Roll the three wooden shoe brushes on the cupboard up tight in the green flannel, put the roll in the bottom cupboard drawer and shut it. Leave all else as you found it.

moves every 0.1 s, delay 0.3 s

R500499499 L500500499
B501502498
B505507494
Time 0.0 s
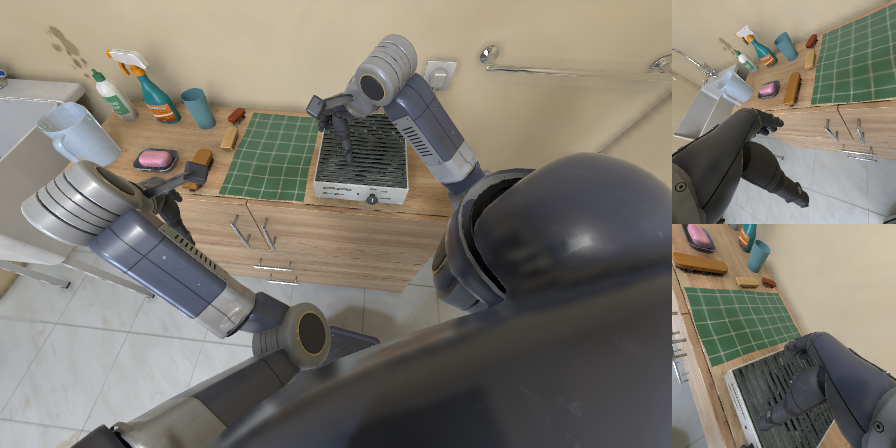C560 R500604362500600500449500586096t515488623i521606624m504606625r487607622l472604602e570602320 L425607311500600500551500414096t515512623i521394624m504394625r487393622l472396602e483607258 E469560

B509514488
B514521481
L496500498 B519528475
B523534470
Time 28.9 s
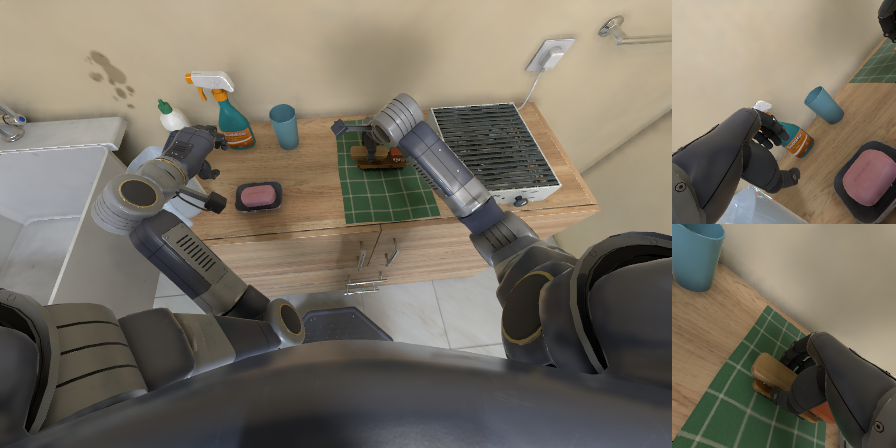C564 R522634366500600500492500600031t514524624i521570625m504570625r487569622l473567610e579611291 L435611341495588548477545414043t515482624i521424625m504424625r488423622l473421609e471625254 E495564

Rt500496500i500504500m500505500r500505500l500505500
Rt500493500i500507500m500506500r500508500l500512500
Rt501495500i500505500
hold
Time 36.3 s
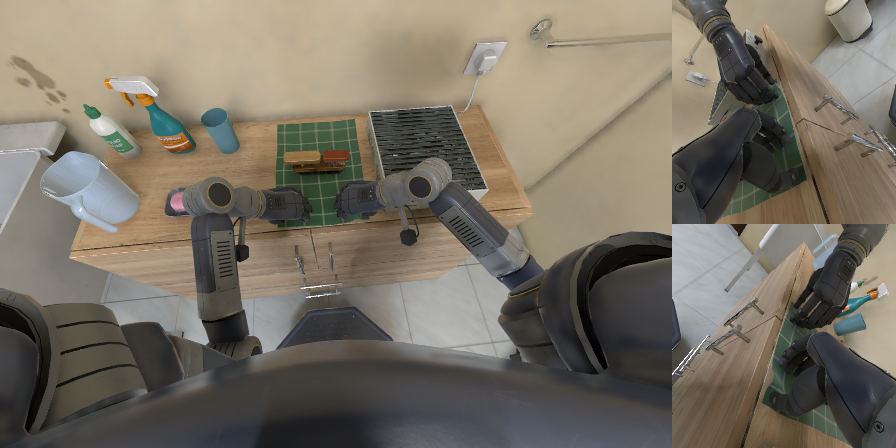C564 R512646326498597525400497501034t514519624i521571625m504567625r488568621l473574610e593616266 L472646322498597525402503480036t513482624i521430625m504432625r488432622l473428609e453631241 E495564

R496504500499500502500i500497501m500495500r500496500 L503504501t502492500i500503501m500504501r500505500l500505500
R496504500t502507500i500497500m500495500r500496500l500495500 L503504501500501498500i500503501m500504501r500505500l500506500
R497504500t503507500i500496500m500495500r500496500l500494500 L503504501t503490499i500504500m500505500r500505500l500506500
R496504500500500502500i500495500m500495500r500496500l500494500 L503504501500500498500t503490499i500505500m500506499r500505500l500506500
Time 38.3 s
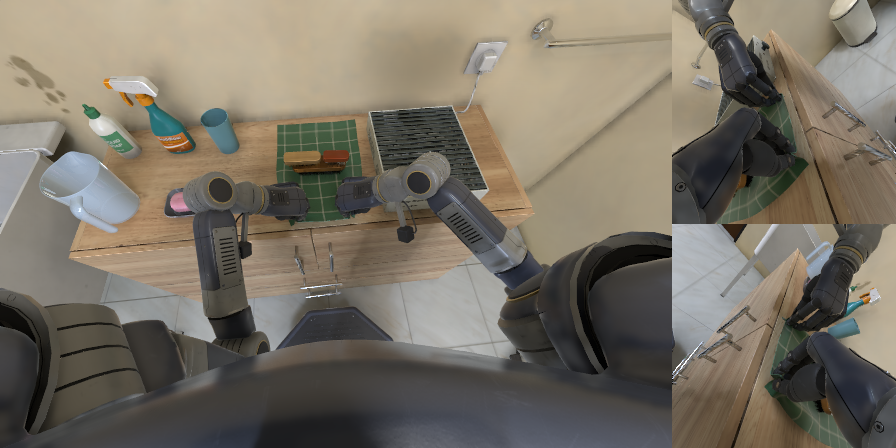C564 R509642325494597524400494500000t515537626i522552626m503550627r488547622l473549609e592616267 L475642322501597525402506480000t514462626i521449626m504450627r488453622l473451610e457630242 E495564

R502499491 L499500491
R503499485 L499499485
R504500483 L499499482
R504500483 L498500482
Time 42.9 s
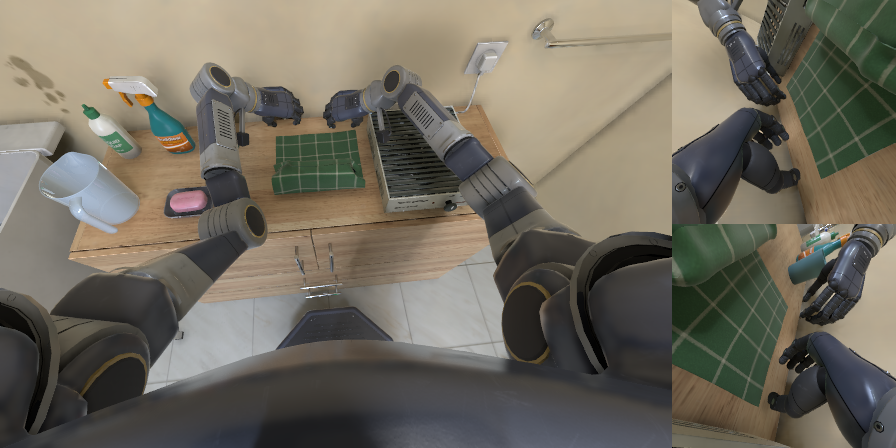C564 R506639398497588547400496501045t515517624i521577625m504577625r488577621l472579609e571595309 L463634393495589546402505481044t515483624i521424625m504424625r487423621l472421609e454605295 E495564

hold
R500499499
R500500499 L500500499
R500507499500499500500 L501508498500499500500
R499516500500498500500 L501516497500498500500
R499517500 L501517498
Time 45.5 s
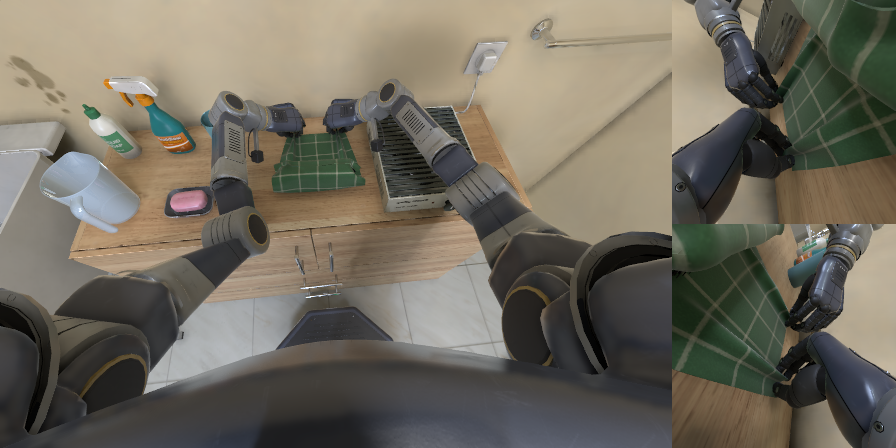C564 R501646399489588547401488499008t514533624i521557626m504556625r488554622l472554609e565598309 L468646395500588548403512478001t515462625i520445626m504447626r487447622l472444609e455608293 E495564

R501488495t500506500i500493498m500495500e509496501 L501488494t501489496i499508497m500502498e505500500
R501483494t500508499 L501483494t502485495i499511497m501503498
R501483494t501508498i499496499 L501483494t502490497i499509497m500503499
R500489496t501514495i499492497m501495497 L500489496
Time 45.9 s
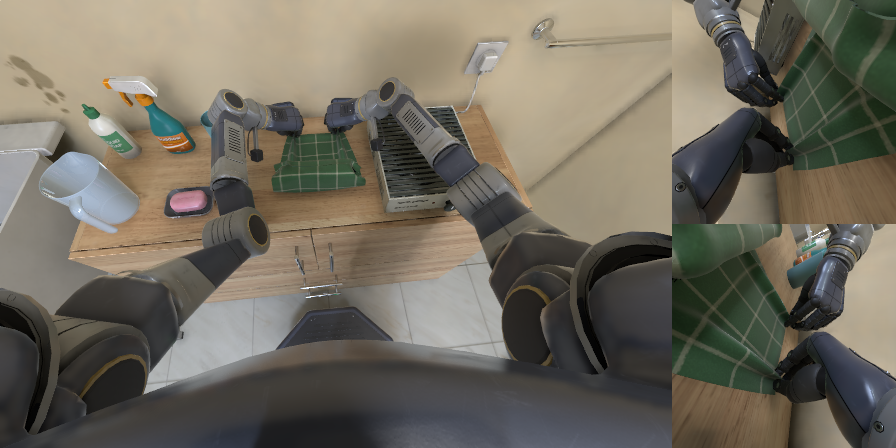C565 R500644398489588546401488499000t515537625i521552626m504550626r488547622l472549609e566598308 L468644394500588548403512478000t514460626i521445627m504451626r487453622l472450609e455608292 E495564

R500496498t501519493i498488496m501493496
Rt501520493
Lt503489497
hold
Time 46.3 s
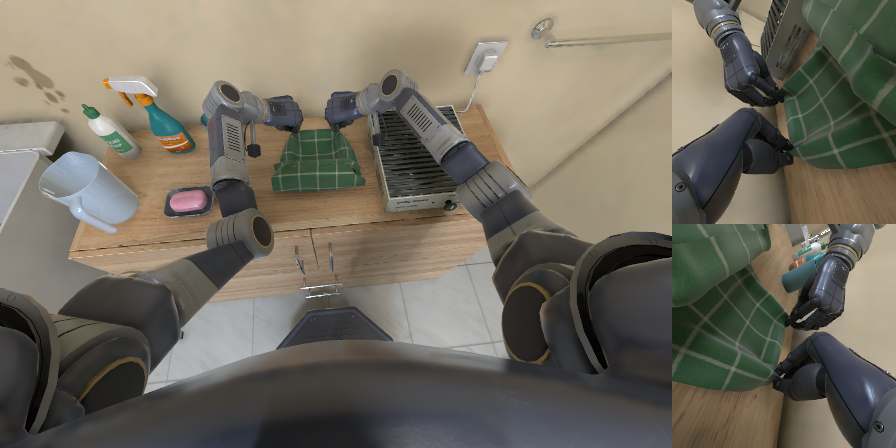C564 R501639396489588547401488499000t515538626i521553626m504549626r488547622l472549609e570597309 L468639393500588548403512478000t513460626i521447626m504453625r487453622l472451609e457608292 E495564

hold
hold
hold
hold
hold
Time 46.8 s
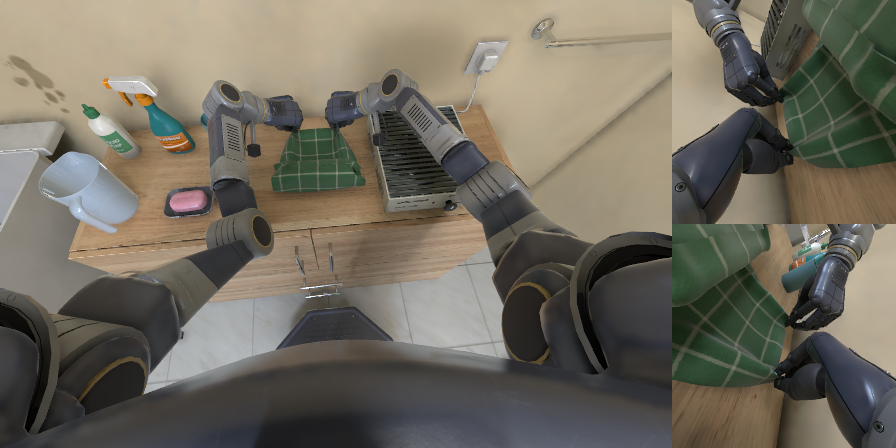C564 R501639396489588546401488499000t514540625i521554627m504545624r488547622l472549609e570597309 L468639392500588548403512478000t513460626i521447626m503453625r487453622l472451609e457608292 E495564

hold
hold
hold
hold
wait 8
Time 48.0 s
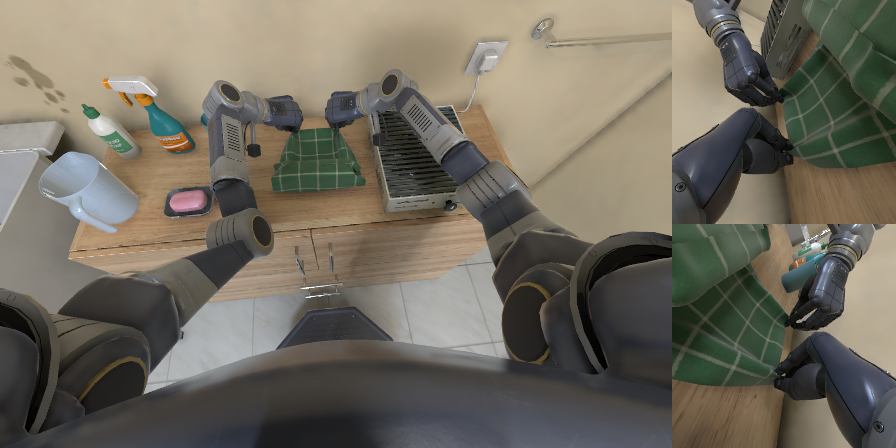C564 R501639396489588546401488499000t514540625i521554627m504544624r488547622l472549609e570597309 L468639392500588548403512478000t513460626i521447626m503453625r487453622l472451609e457608292 E495564

hold
hold
hold
hold
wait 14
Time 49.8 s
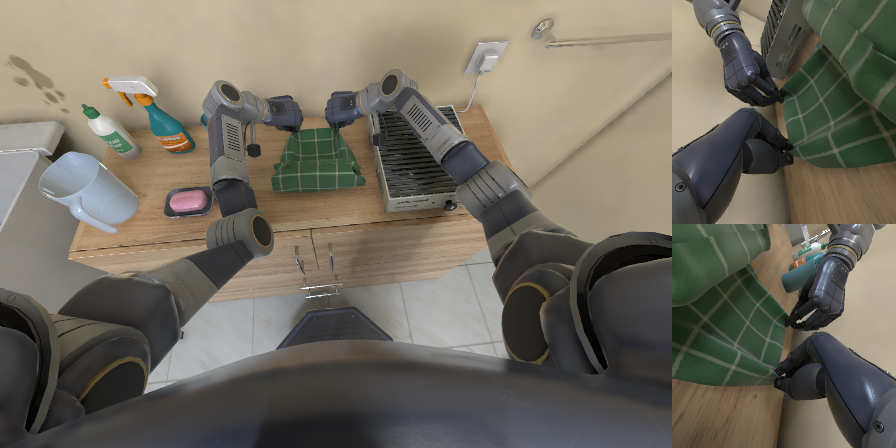C564 R501639396489588546401488499000t514540625i521554627m504544624r488547622l472549609e570597309 L468639392500588548403512478000t513460626i521447626m503453626r487453622l472451609e457608292 E495564

hold
hold
hold
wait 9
R502485487 L499487486
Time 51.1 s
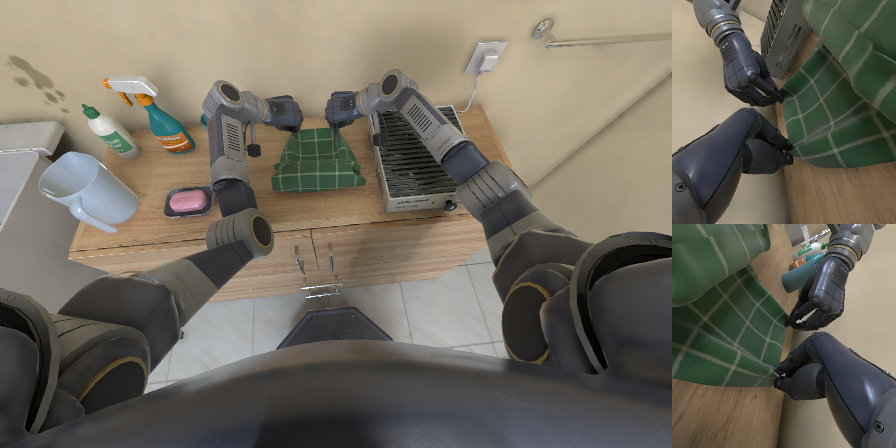C564 R501639396489588546401488499000t514540625i521554627m504544624r488547622l472549609e570597309 L468639392500588548403512478000t513460626i521447626m503453626r487453622l472451609e457608292 E495564

R505472476 L499475474
R507468471 L500470468t503488496i499508497
R506469470 L500471468t503487496i499509497
R505471468e520499490 L500473467t503485495i499510496m501503498
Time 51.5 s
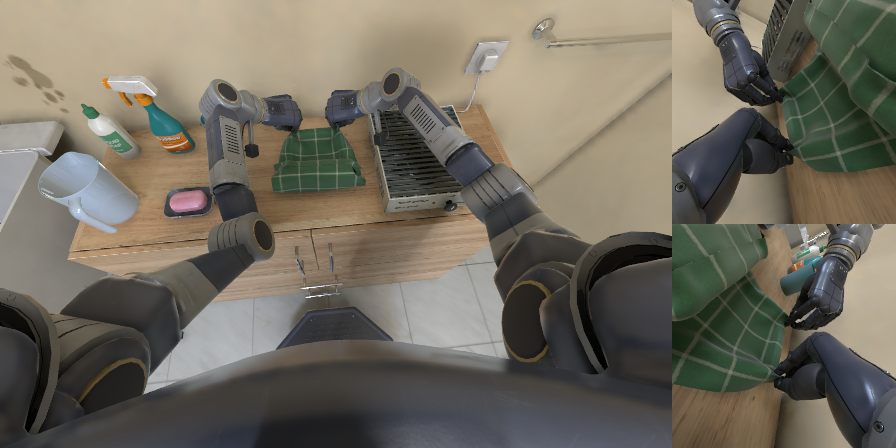C565 R501635392489588547401488499000t514540625i521554627m504544624r488547622l472549609e572597307 L468635388500588548403512478000t513460626i521447626m503453626r487453622l472451609e458609290 E495564

R505473465e520499489 L501475465500500500500t503484495i499511496
R505475463500500499500e518502487 L502478463t503482494i499512496
R505478461501500499500e516505486 L502481461501500500500t504481493m500503498
R505484459502500500500e515508482 L502488459502500501500
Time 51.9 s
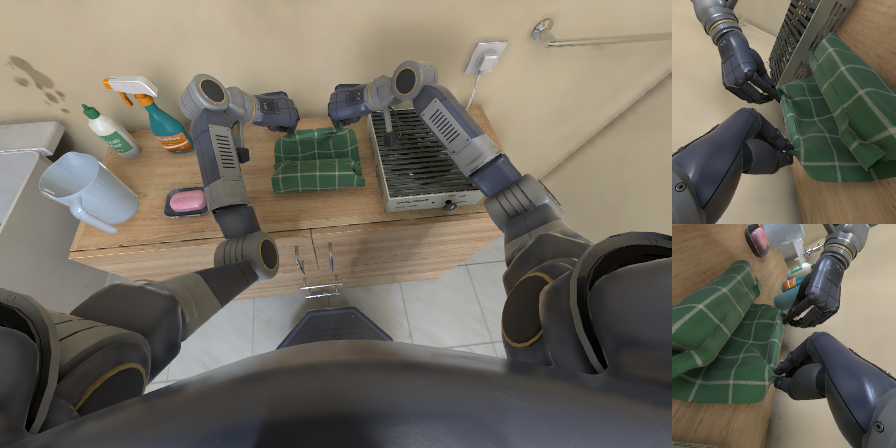C564 R503621379489588547401488499000t514541625i521554627m504544624r488547622l472549609e582598302 L469623375500587549403512478000t513460625i521447626m504453625r487453622l472451609e459615284 E495564

R505491458503500500500 L502495458503499501500
R505499459504501499500 L502503460504499501500
R504506461504501499500t502516494 L502511463505499502500
R504512465504500500500 L501517470505499502500
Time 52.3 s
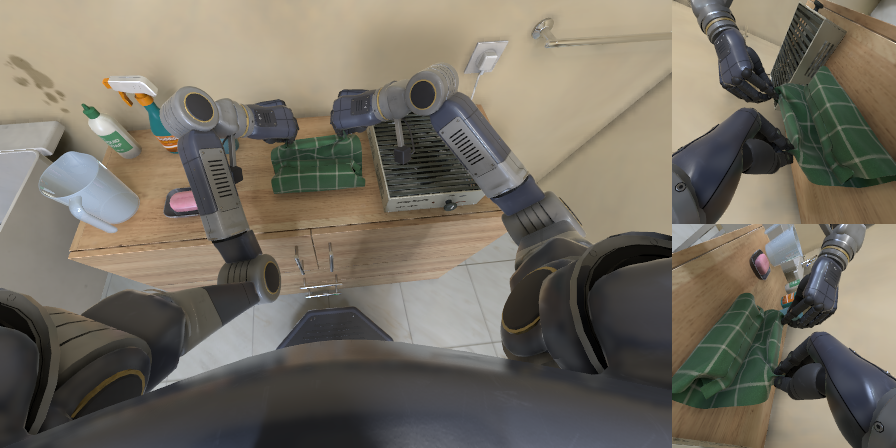C564 R505613362489586549401488499000t515541625i521555627m504544624r488547622l472549609e589601295 L470616358499586552403512479000t513459625i522446627m503453625r487453622l472451609e460620275 E495564

R504517470505500500500 L500521476505499501500
R503521476505501499500e497521461 L500523482504500501500
R502524480504501499500 L499524487504500501500
R502525486503500499500 L499523492
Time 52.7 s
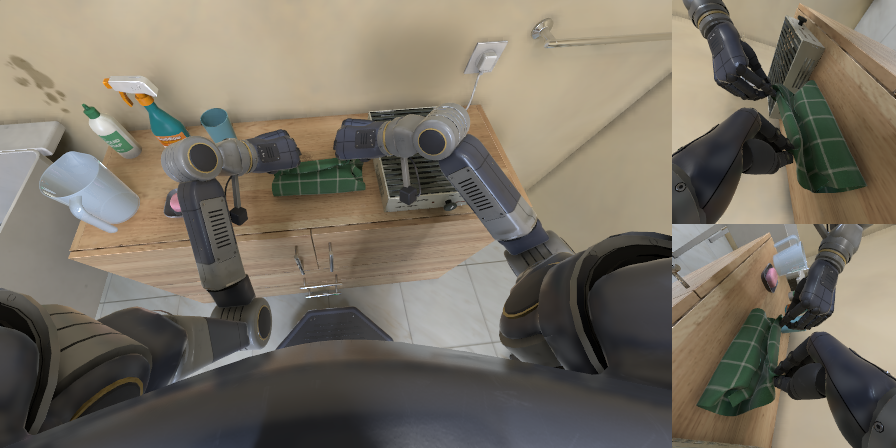C564 R507616346489582555401488499000t515541625i521555627m504544624r488547622l472549609e592610281 L472621344497581558403512478000t513459625i522446627m503453625r487453622l472451609e456628257 E495564

R502524490502500499500 L498521495501499501500t503482494
R502523494501500499500 L498513498t503490496i499507497m500498499r500495501l499496501
R501520497501500500500m500499499 L498503500t502495498i499505498m501497500r500495500l500496500
R501512499t501508496i500491497m500504500r499505501l499505501 L498490501499497499500t502509499i499493499m500487501r500490500l500487501
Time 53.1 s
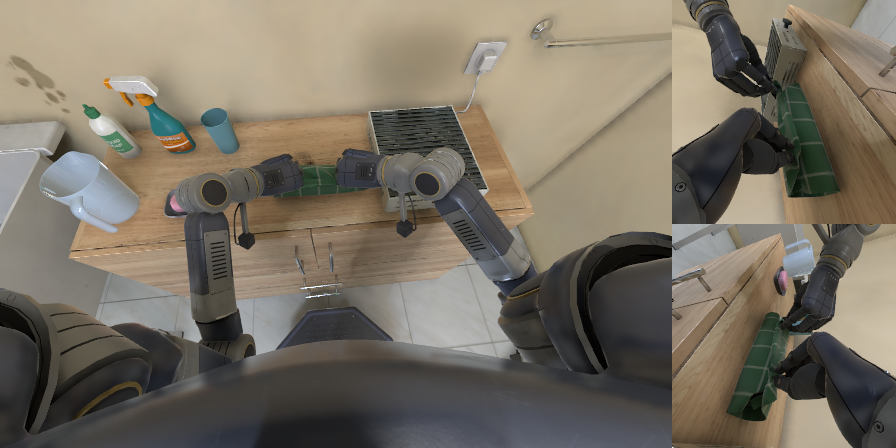C564 R508625339490579560401488499000t515541625i521555627m504544624r488547622l472549609e589619264 L472629340497579562403512479000t513458625i522446627m503453625r487453622l472451609e450631242 E495564

R502503500500500499500t501504498i500494498m500506501r500505500l500504500 L499481502498494498500t502519499i499488498m500480501r500482501l501479500
R504491500t500491499i500506498m499514501r500512500l500514500 L502483504496489496500t502531498i499472496m500474500r500474500l500479501
R508480500t500498500i499501498m500508501r500505499l500505500 L507489506493484494500t500530500i500470499m501471500r501473500l499476500
R524477501t500488500i500511499m500514501r500511500l500509500 L510493507492480492500t500527500i500470500m501471500r501472499l499477498
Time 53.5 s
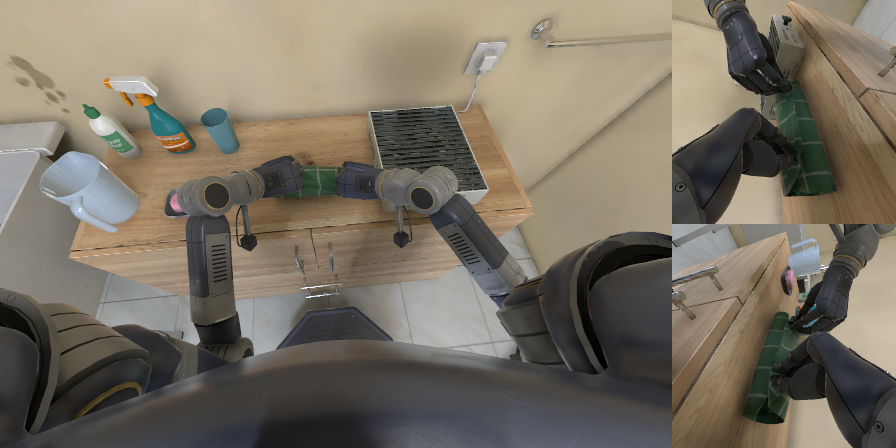C564 R508632338490578562401487499000t515541624i521555627m504546624r487549622l472551610e588621257 L472629340495579561404513476001t514461624i521444627m504446625r487446622l472442610e449631240 E495564

R540478502499502501500t500489500i500510499m500512500r500509500l501509500 L511495508491477491500t500520500i501480501m500478500r501480500l500480496
R543482502495510504500t500490500i500509500m500510500r500510500 L512496509490476491500t500512500m500487500r500484499l502488496
R537487500491516506500l500507500 L512496509490476491500i500495500l501492497e518496516
R527492498490517507500 L511496509490476491500m500498500
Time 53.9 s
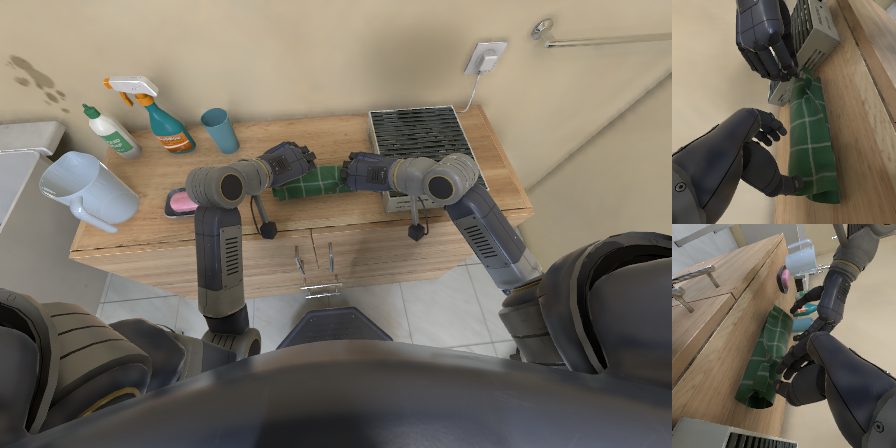C564 R513626338490578561401488499006t515536624i521558625m504557625r487557621l472559610e592618259 L474625342490585552413517454064t515493624i521413625m504415625r488417622l471415610e452631245 E495564

R520495498490518507500 L510496509491476491500r500499500
R517495497489519508500 L509496509491476491500
R517495496489521508500 L510496509490476491500
R517496497488522508500 L510496509490476491500
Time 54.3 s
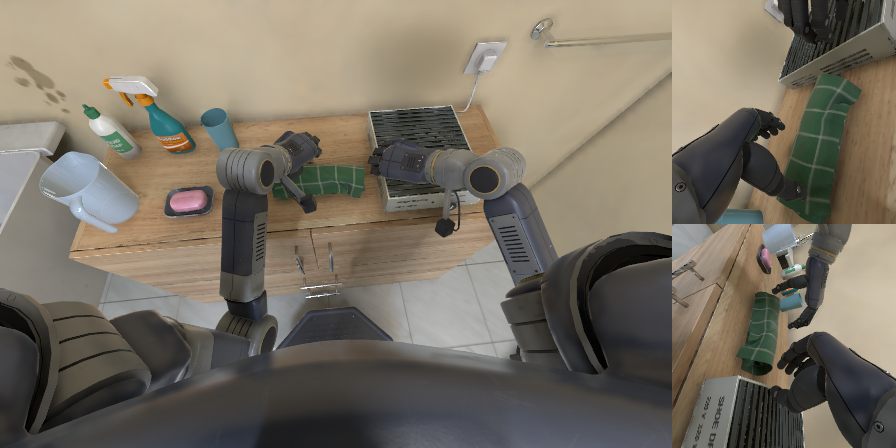C564 R531620338495585552405480524025t515527624i521567625m504567625r487567621l472569610e595617252 L480624346486594531442517420088t515505624i521402625m504402625r488401621l472402606e459629252 E495564

R518496497487523509500 L510497508490476491500
R517496496487523509500 L509497508491476491500
R518496496487523509500 L508497508492478492500
R517496496487523510500 L505497505495486495500
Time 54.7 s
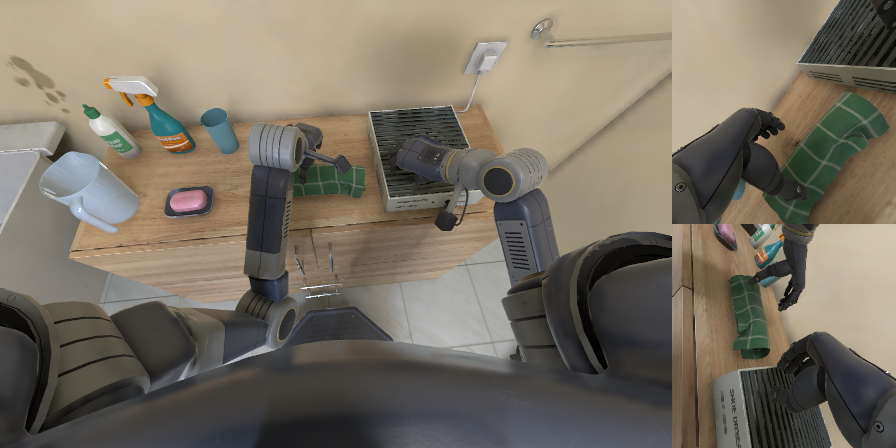C564 R538618337498592539418476552026t515526624i521567625m504567625r487567621l472570610e591620249 L484623349491599514473511404088t515505624i521402625m504402625r488401622l472402606e468625260 E495564

R516496496488522509500 L501498501498495498500
R509497497493513505500
R503498498498504501500
hold
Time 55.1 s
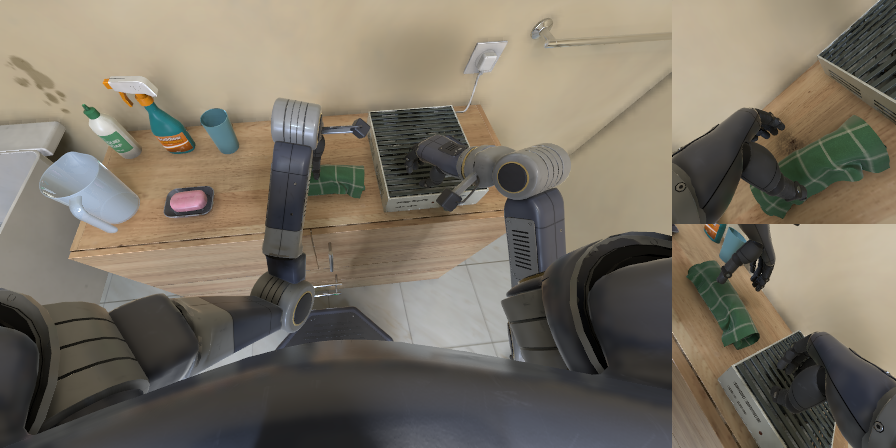C564 R547617335494598519450480584026t515526624i521567625m504567625r487567621l472570610e588621249 L488622352500600500504500400088t515505624i521402625m504402625r488401622l472402606e476619267 E495564

hold
L500513496500501500500
L500526493
L499528494
